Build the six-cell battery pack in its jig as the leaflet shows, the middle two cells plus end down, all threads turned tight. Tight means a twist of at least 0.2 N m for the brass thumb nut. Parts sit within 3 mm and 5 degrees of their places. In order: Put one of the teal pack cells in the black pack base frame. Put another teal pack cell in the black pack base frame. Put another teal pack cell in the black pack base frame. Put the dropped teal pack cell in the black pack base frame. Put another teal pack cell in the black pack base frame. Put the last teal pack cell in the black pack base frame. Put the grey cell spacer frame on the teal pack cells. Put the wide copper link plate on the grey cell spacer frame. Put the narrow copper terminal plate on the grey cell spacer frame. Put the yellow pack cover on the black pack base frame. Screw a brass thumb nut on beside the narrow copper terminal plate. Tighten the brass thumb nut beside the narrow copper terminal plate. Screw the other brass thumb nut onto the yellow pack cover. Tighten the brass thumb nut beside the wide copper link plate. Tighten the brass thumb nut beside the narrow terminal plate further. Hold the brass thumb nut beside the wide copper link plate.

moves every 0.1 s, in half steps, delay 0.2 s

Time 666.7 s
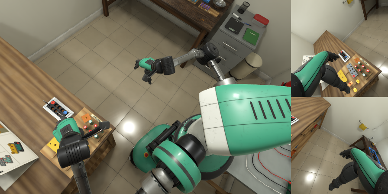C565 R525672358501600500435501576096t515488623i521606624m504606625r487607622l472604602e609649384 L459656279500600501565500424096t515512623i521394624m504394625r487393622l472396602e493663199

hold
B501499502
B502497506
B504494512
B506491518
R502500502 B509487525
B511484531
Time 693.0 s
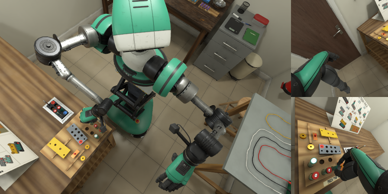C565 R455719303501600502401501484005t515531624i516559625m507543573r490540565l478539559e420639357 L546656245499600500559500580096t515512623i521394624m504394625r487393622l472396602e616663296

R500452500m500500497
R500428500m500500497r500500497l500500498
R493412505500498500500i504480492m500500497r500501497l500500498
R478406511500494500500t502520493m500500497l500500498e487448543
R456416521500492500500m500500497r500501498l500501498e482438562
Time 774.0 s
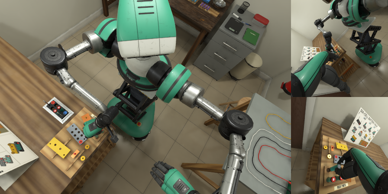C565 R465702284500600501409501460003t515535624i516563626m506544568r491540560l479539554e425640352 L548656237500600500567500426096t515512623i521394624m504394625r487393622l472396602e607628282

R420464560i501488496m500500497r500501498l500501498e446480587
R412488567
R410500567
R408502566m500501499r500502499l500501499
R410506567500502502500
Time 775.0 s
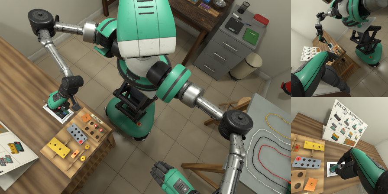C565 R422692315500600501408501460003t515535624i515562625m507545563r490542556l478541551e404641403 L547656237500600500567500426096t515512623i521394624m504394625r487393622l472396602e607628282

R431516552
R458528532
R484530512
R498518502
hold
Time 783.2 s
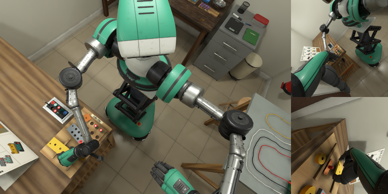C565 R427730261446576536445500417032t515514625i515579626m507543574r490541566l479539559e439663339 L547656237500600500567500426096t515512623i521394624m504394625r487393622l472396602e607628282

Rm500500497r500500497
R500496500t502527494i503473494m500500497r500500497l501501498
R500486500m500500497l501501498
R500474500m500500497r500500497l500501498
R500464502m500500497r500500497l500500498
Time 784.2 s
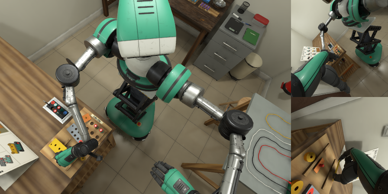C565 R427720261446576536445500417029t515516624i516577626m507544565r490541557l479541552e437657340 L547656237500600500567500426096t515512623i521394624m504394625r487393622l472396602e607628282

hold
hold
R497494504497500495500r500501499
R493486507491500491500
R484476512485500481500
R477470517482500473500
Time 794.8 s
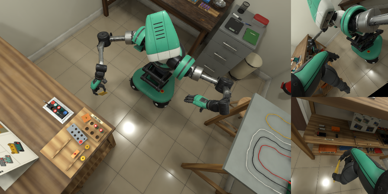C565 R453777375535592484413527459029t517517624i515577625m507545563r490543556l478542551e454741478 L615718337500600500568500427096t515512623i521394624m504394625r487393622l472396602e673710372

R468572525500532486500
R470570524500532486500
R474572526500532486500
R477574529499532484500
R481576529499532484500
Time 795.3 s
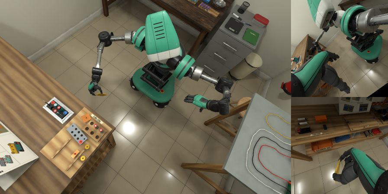C565 R445793380541587474409538483029t516517624i515577626m507545563r490543556l478542551e455745482 L615718337500600500568500427096t515512623i521394624m504394625r487393622l472396602e673710372

R483576528500534486500
R487576528502534486500
R493576529500532486500
R497578532500532486500
R499576534500532486500e504512513
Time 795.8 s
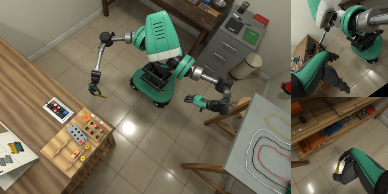C565 R441813387543581461414550510029t516517624i515577626m507545563r490543556l478542551e457750487 L615718336500600500568500427096t515512623i521394624m504394625r487393622l472396602e673710372

R500578536502532486500
R504578539502532486500
R506574539502530488500
R506568541504530490500
R507566544504530488500
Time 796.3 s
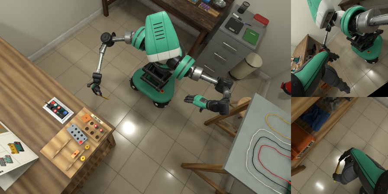C565 R441836397540576449429561536029t516517624i515577626m507545563r490543556l478542551e459755491 L615718336500600500568500427096t515512623i521394624m504394625r487393622l472396602e673710372

R509570548504532488500
R510568550504532490500
R510564550506530491500
R510560550506528491500
R512558551506530491500
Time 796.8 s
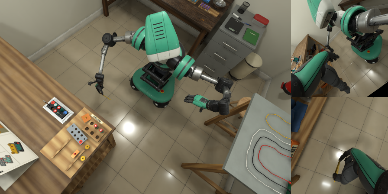C565 R443853409531575442448565556029t516517624i515577626m507545563r490543556l478542551e461760495 L615718337500600500568500427096t515512623i521394624m504394625r487393622l472396602e673710372

R514558555505532493500
R513558559505534493500
R515556561505534493500
R513554561505534495500
R513550559505534495500
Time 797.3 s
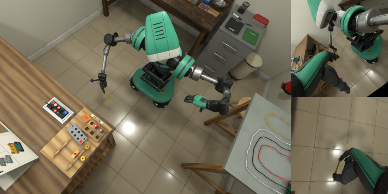C565 R446869424519576438471565571029t516517624i515577626m507545563r490543556l478542551e464763498 L615718336500600500568500427096t515512623i521394624m504394625r487393622l472396602e673710372

R513546559505534495500
R511542558505536497500
R509538556505538497500
R508532552505536497500
R505528545504534499500
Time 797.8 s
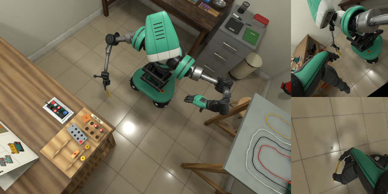C565 R448881439501578438498562578029t516517624i515577626m507545563r490543556l478542551e467766502 L615718337500600500568500427096t515512623i521394624m504394625r487393622l472396602e673710372

R500522538504534501500
R499518534502536500500
R495516530500536502500
R496512524500534502500e502502502
R498506512500522500500
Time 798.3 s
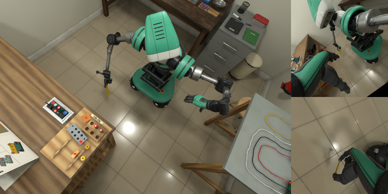C565 R447887449482580443523560576029t516517624i515577626m507545563r490543556l478542551e469768504 L615718336500600500568500427096t515512623i521394624m504394625r487393622l472396602e673710372

hold
R500500502500502500500
hold
Rt500526494
R500500500500502500500
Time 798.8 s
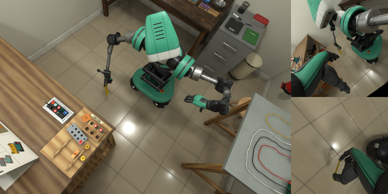C565 R446888451476580445531560574029t516517624i515577626m507545563r490543556l478542551e469768504 L615718337500600500568500427096t515512623i521394624m504394625r487393622l472396602e673710372

R501504506498514500500
R500508512498526502500
R500510514498534502500
R500508510498536502500t504526494
R504510511498538500500
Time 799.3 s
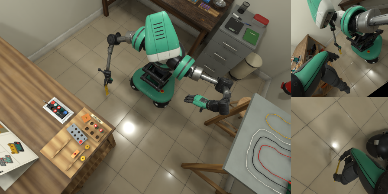C565 R446889453468579448539561569029t513517624i515577626m507545563r490543556l478542551e470768505 L615718337500600500568500427096t515512623i521394624m504394625r487393622l472396602e673710372

R507510509498538500500
R507510507496538501500
R507510505496536501500
R509510506496536499500
R510510504496536499500
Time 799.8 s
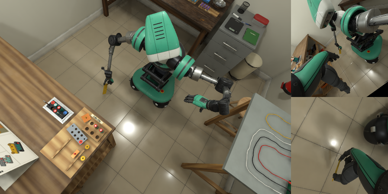C565 R446892456452578460560563550029t515517624i515577625m507545563r490543556l478542551e472771505 L615718336500600500568500427096t515512623i521394624m504394625r487393622l472396602e673710372

R512510504496536499500
R514510502496536499500
R516510503496536497500
R514510498494536497500
R516510499494536497500
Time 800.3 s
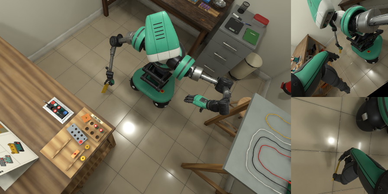C565 R449895457441577477574564523029t515517624i515577625m507545563r490543556l478542551e475775506 L615718337500600500568500427096t515512623i521394624m504394625r487393622l472396602e673710372

R518510499496536499500e509510497
R520512501496536497500
R520512499494536497500
R522514501494536497500
R520514499494534497500
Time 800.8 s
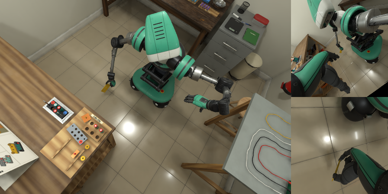C565 R454898458438578494578562495029t515517624i515577625m507545563r490543556l478542551e478778505 L615718336500600500568500427096t515512623i521394624m504394625r487393622l472396602e673710372

R524516502496534497500
R524516504494536497500
R528518504494536497500
R528518504494536497500
R532518505494534497500
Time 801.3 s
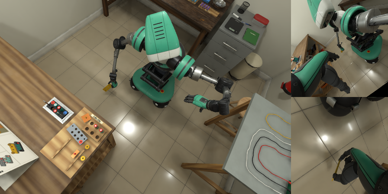C565 R460903459440580510574559468029t515517624i515577625m507545563r490543556l478542551e483782506 L615718336500600500568500427096t515512623i521394624m504394625r487393622l472396602e673710372

R532518505494534497500
R536520504495534495500
R538522504495534495500e522516500
R542524505493536495500
R548526504493534495500
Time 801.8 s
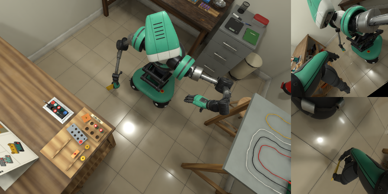C565 R469908461449582524561555443029t515517624i515577625m507545563r490543556l478542551e489786507 L615718337500600500568500427096t515512623i521394624m504394625r487393622l472396602e673710372

R544524505495526495500
R534518503494518497500
R518508501
R508502501
R500500498500500500500
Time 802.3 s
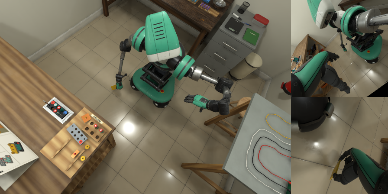C565 R479913462458586530550550429029t515517624i515577625m507545563r490543556l478542551e496790507 L615718336500600500568500427096t515512623i521394624m504394625r487393622l472396602e673710372

R500500500
hold
R500500500
R500510500
R500522502
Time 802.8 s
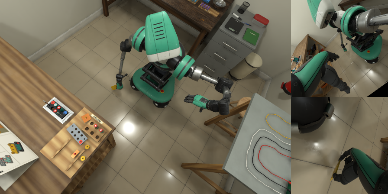C565 R479914462458585530550550429029t515517624i515577625m507545563r490543556l478542551e497790507 L615718337500600500568500427096t515512623i521394624m504394625r487393622l472396602e673710372

R500528502
R500528502
R498522502
R499518504
R505516509497498504500
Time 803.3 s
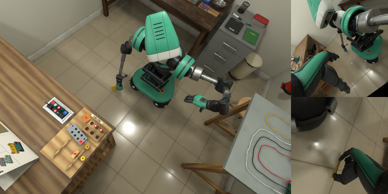C565 R479920462458586530550550429029t515517624i515577625m507545563r490543556l478542551e498793501 L615718336500600500568500427096t515512623i521394624m504394625r487393622l472396602e673710372

R512514514494494509500
R515512519492492511500
R515512519492492511500
R513512518492492511500
R513514518492492511500
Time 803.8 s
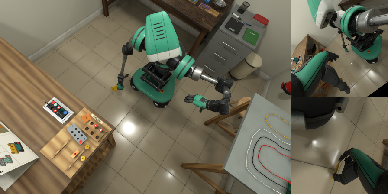C565 R481924466451584524550550429029t515517624i515577625m507545563r490543556l478542551e503795502 L615718337500600500568500427096t515512623i521394624m504394625r487393622l472396602e673710372

R509514520492492511500
R511516520492494511500
R509516520494494511500
R511518520494492511500
R509518518492492513500
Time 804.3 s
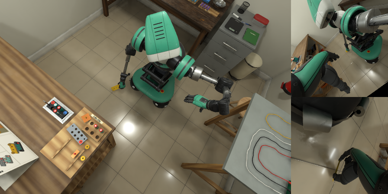C565 R483928470442580516550550429029t515517624i515577625m507545563r490543556l478542551e511797502 L615718337500600500568500427096t515512623i521394624m504394625r487393622l472396602e673710372

R509518518492492513500
R507520517492492511500
R506518515494492509500
R503510509497496508500
hold
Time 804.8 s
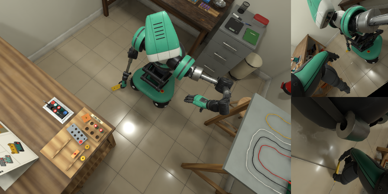C565 R485933475434575506550550429029t515517624i515577625m507545563r490543556l478542551e515800493 L615718337500600500568500427096t515512623i521394624m504394625r487393622l472396602e673710372

hold
hold
hold
L496506497
L488522488504496499500
L473548477509488497500
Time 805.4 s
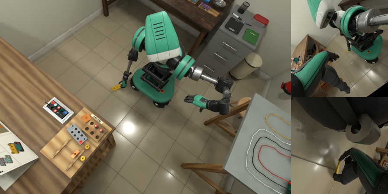C565 R485933475433574505549550429029t515517624i515577625m507545563r490543556l478542551e516801490 L615718336500600500568500427096t515512623i521394624m504394625r487393622l472396602e673711372

L461576467512482498500
L447604463517478497500
L435630465521472495500
L423654474527468494500
L413676486529466495500
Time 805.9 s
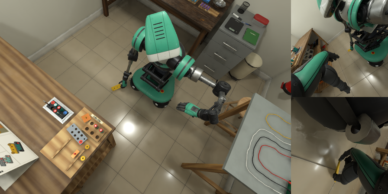C565 R485933475433574505549550429029t515517624i515577625m507545563r490543556l478542551e516801490 L604741329502599514580507440096t515512623i521394624m504394625r487393622l472396602e670719366

L406696503533462495500
L403708523535460495500
L410708530535458497500
L424698516532454501500
L449688492528450504500e466612525
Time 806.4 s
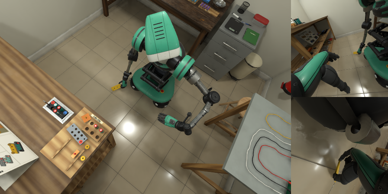C565 R485933475433574505549550429029t515517624i515577625m507545563r490543556l478542551e516801490 L583785332499591541594515469096t515512623i521394624m504394625r487393622l472396602e664741360

L473686477523448506500e462610534
R500498500 L493692483524448502500e461602544
L507700507523450496500e458594550
Re496500497 L514704537524454490500e456588558
L520700566525458486500
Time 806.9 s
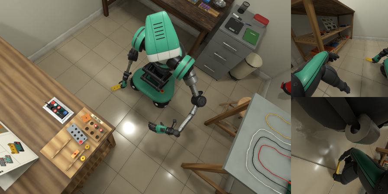C565 R485933475433574505549550429029t515517624i515577625m507545563r490543556l478542551e516801490 L573840331473577558596518521096t515512623i521394624m504394625r487393622l472396602e652775369

L526692593525464482500
L528676614524470479500
Rt503527494 L528654628522476479500
L526630632520482479500
L525606625519486481500
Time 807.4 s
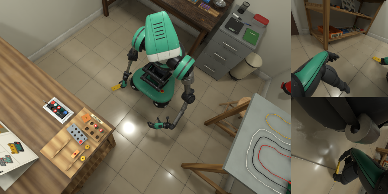C565 R485933475433574505550550429029t515517624i515577625m507545563r490543556l478542551e515801490 L579886356465567565586495551096t515512623i521394624m504394625r487393622l472396602e639792385

L520582615517490482500
L517560596512492486500
L513540573510496489500
L507522544505498493500
L501508518
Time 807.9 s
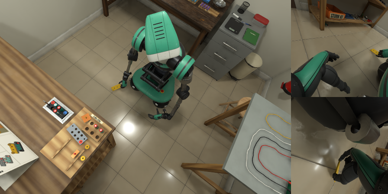C565 R485933475433574505550550429029t516517624i515577625m507545563r490543556l478542551e515801490 L584906382467562571579477557096t515512623i521394624m504394625r487393622l472396602e633798394

L501502504
hold
hold
hold
B502500504
B508499511
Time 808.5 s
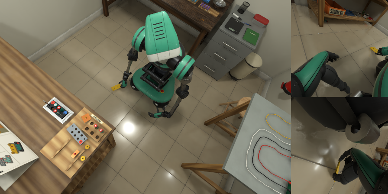C565 R485933475433574505549550429029t516517624i515577625m507545563r490543556l478542551e515801490 L585908386468562572578475557096t515512623i521394624m504394625r487393622l472396602e632798396

L500500500 B515499521
B521499530
B527499538
B533498546
B537498553
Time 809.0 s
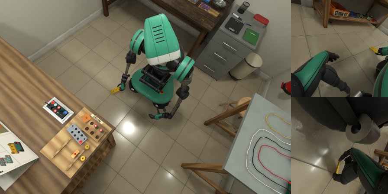C565 R481933462432574500554550433029t516517624i515577625m507545563r490543556l478542551e511801482 L586908380464562569574475562096t515512623i521394624m504394625r487393622l472396602e633798395

B540498557
B542499560
B544499563
B544499563
B543498561
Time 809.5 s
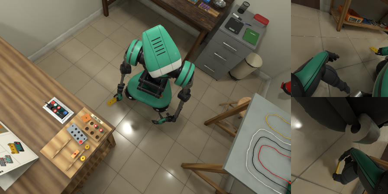C565 R473933419434574485568550446029t516517624i515577625m507545563r490543556l478542551e498801443 L594908363449562559559475577096t515512623i521394624m504394625r487393622l472396602e637798387

B541498558
B538499554
B534499548
B528499540
B522498532
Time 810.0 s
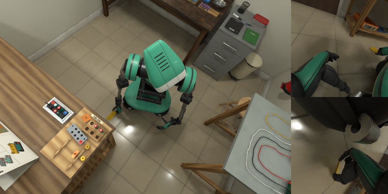C565 R475933380438574472577550461029t516517624i515577625m507545563r490543556l478542551e494801407 L605908349438562548542475587096t515512623i521394624m504394625r487393622l472396602e642798381

Rt501526494 B516499522
B509499513
hold
hold
hold
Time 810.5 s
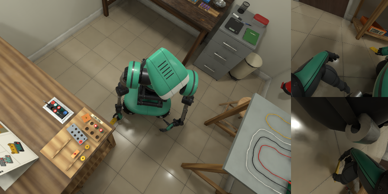C565 R477933366441574468580550467029t515516624i515577625m507545563r490543556l478542551e495801395 L609908345435562543536474590096t515512623i521394624m504394625r487393622l472396602e644798379

hold
hold
B503498500
B510493500
B518487500
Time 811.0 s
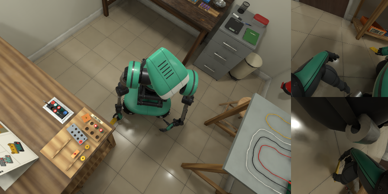C565 R477933366441574468580550467029t515517624i515577625m507545563r490543556l478542551e495801395 L609908345435562543536475590096t515512623i521394624m504394625r487393622l472396602e644798379

B526482500
B532478500
B536475500
B539472499
B542471499
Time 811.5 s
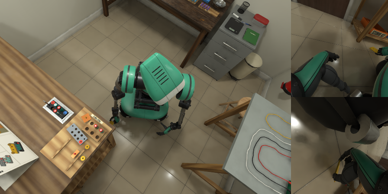C565 R468933355441574468580550467029t515517624i515577625m507545563r490543556l478542551e487801385 L600908333435562543535475590096t515512623i521394624m504394625r487393622l472396602e636798370

B542471500
B541472500
B537474500
B533477500
B526481500
